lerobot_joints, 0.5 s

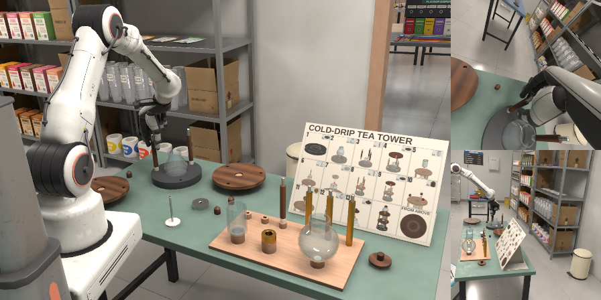R joints 3 35 94 41 42 -101, 719 83 144, 2 -1 -100, 67 74 1, 29, tips 21 41 177, 34 91 178, 9 91 178, -14 57 93, -31 56 84. Torso joints 474. Camera -640 -561 731, 89 24 -39, 23 -97 -5
{"j1.pos": 2.9, "j2.pos": 34.9, "j3.pos": 93.9, "j4.pos": 40.9, "j5.pos": 42.0, "j6.pos": -101.1, "grip.pos": 21, "thumb_x.pos": 20.9, "thumb_y.pos": 41.2, "thumb_z.pos": 176.5, "index_x.pos": 33.6, "index_y.pos": 91.3, "index_z.pos": 178.1, "middle_x.pos": 9.0, "middle_y.pos": 91.5, "middle_z.pos": 177.6, "ring_x.pos": -14.0, "ring_y.pos": 56.6, "ring_z.pos": 92.5, "little_x.pos": -30.7, "little_y.pos": 55.7, "little_z.pos": 84.3, "t1.pos": 474.0}

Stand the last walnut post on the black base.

{"j1.pos": 2.9, "j2.pos": 32.0, "j3.pos": 93.3, "j4.pos": 36.5, "j5.pos": 44.8, "j6.pos": -97.3, "grip.pos": 26, "thumb_x.pos": 20.9, "thumb_y.pos": 38.2, "thumb_z.pos": 176.5, "index_x.pos": 33.6, "index_y.pos": 94.3, "index_z.pos": 178.1, "middle_x.pos": 9.0, "middle_y.pos": 94.5, "middle_z.pos": 177.6, "ring_x.pos": -14.0, "ring_y.pos": 57.0, "ring_z.pos": 93.3, "little_x.pos": -30.4, "little_y.pos": 55.9, "little_z.pos": 83.9, "t1.pos": 474.0}
